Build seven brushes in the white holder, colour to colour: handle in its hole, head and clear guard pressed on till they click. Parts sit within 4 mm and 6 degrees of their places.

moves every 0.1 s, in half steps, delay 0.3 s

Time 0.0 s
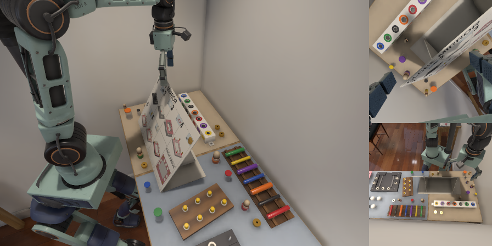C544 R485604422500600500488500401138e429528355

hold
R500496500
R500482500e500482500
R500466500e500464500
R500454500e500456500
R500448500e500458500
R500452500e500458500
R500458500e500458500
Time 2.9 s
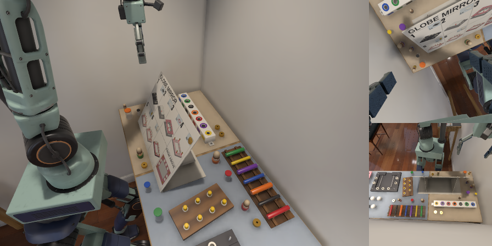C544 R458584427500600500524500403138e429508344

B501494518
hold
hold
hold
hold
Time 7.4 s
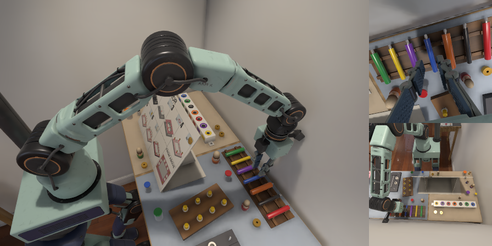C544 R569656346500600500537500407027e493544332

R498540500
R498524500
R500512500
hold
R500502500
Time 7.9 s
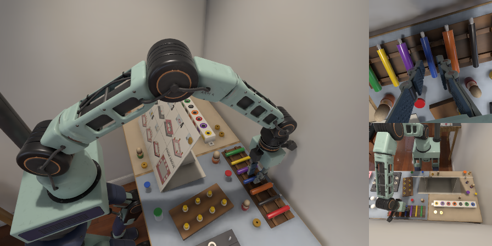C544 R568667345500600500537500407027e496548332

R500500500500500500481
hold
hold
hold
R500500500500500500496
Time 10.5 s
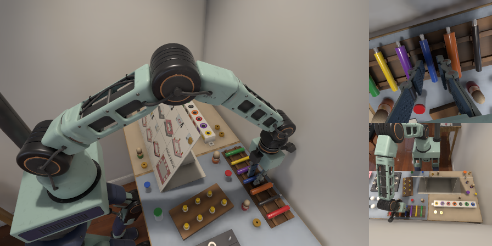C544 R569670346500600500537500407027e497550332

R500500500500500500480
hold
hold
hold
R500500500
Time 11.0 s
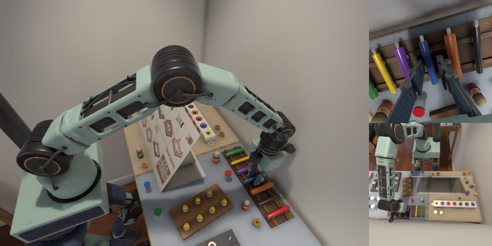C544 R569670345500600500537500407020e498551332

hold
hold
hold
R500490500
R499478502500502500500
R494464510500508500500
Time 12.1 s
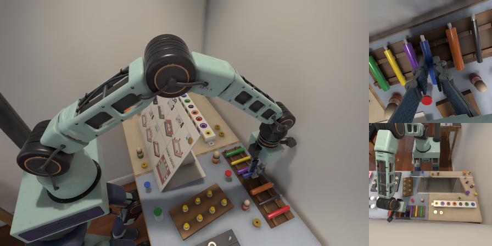C544 R566661350500600500525500403013e493544335

R442496584500566500500
R441496588500568500500
R443494586500568500500
R443496586500568502500
R444498585500568502500
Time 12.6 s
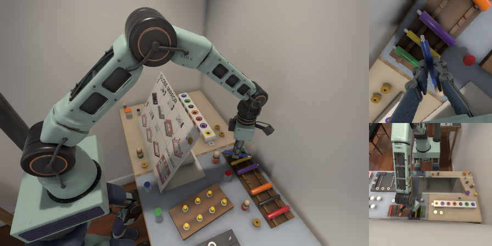C544 R550659372500600500466500406013e482537351

R444498583500568500500
R448502574500562500500
R457506562500554500500
R473510540500540500500
R485510522502524500500
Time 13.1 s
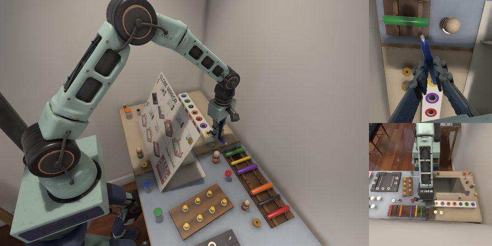C544 R534658395500600500417500445013e471534366

R494506510502512501500
hold
R500500502500500500500
hold
hold
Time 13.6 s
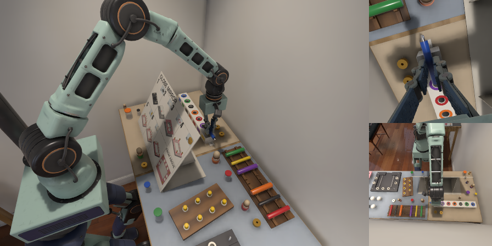C544 R530660401500600500407500464013e468536371

R500502498
R500508500
R500514500
R502516500
R500512500
R500508500500500500512
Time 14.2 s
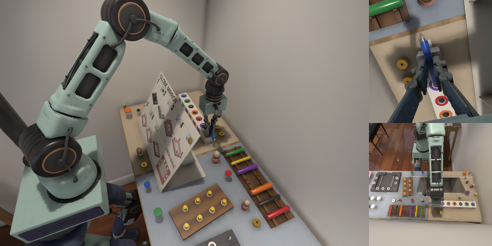C544 R530662401500600500407500464013e468536371

hold
hold
hold
hold
R501498498507500502500
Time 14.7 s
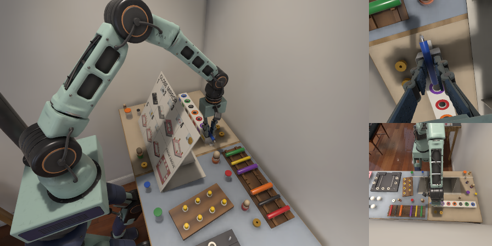C544 R530663401500600500407500464025e469537372

R502498493518500506500
R505496488527500510500
R505494488529500511500
R505494488531500511500
R505496488534500512500
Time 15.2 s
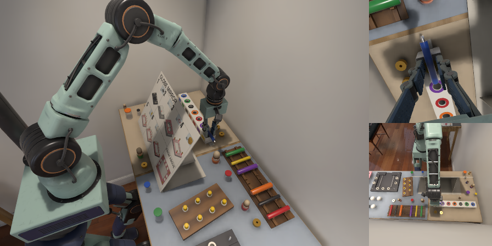C544 R531663400496600509407500464025e474536364

R505498486534500512500
R505500486534500512500
R503502487534500512500
R505504488534500512500
R504504491531500511500
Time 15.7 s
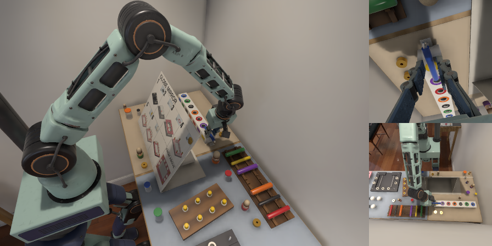C544 R532662396485591538407500464025e485537345

R502504493527500510500
R501504496521500509500
R501504498516500506500
R501502498509500502500
hold
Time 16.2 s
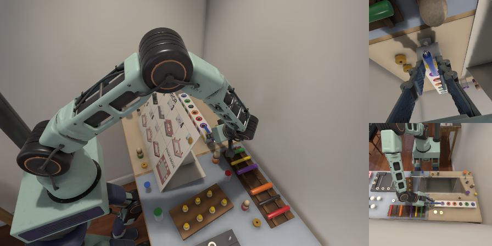C544 R533663394476575562407500464025e495546331

hold
hold
R500500500500500500483
hold
hold
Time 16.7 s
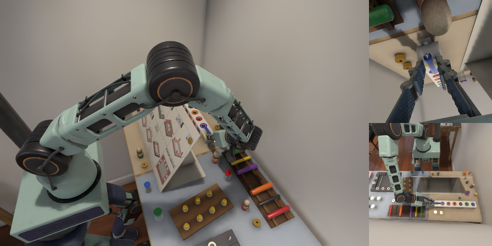C544 R533663393475571566407500463025e496548329

hold
hold
hold
hold
hold
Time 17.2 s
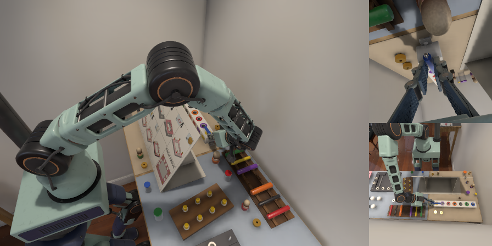C544 R533663393475571566407500463013e496548329

R499492502501498498500
R496484509505494495500
R491476523513482487500
R487474538522470478500
R480478554529460468500
R477482565536454461500
R476484570539452456500
R475484568540452453500
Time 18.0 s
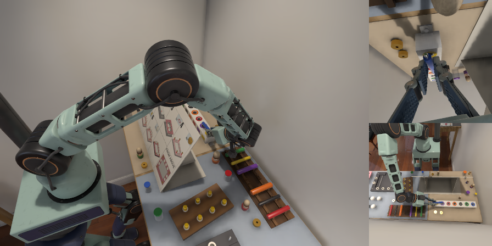C544 R531658400472566570416518449013e496548326

R473484568540452451500
R476484570539454449500
R474484572538456446500
R474486570538458444500
R474486570535458442500
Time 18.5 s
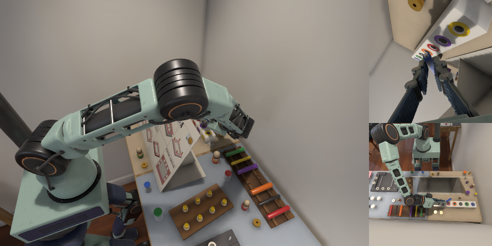C544 R523654419463552577463568436013e501557325

R474486570533458441500
R474484570530456437500
R475486568526458438500
R475486568524458439500
R475486568524458437500
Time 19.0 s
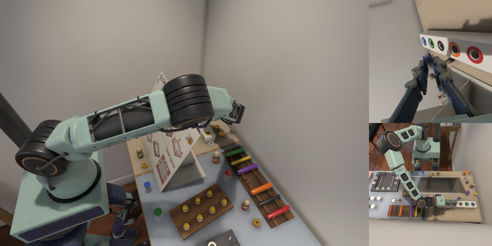C544 R516650439457547577531588463013e504564330

R477486565522458437500
R477486565518456438500
R477488565516454439500
R476490563514454439500
R480496552511458444500
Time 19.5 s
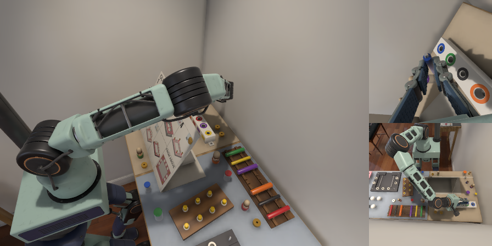C544 R509646457456556571582556507013e502564342

R485502541509462451500
R492508525508472465500
R497510513505482478500
R499506504502492489500
hold
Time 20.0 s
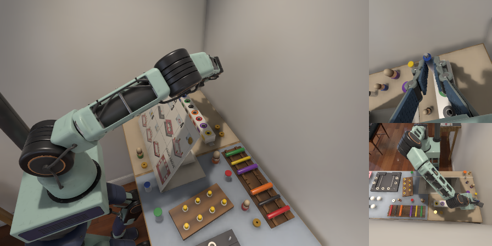C544 R503645471462569561588507547013e497562355

R500500498500500500500
hold
hold
R502504500
R502510500
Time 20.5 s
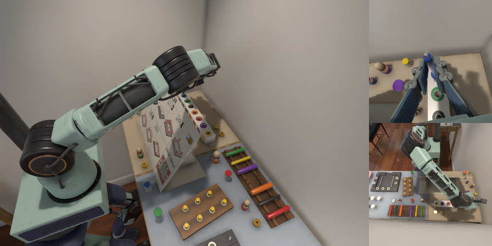C544 R503646472463571560585500552013e497561356

R502512500
R502510500
R502510500
R502512500
R500512500
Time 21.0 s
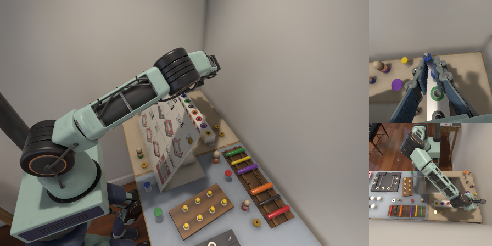C544 R503648472463571560585500552013e497563356

R500512500
R500510500
R500510502
R500510500
R500510500
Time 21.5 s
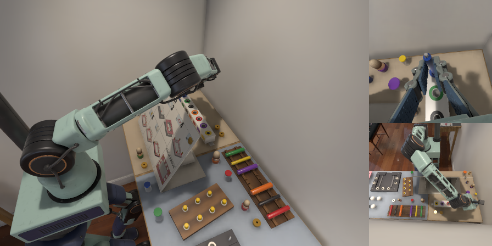C544 R503651472463571560585500552013e498565357

R500512500
R500512500
R500512500
R500510500
R500510500
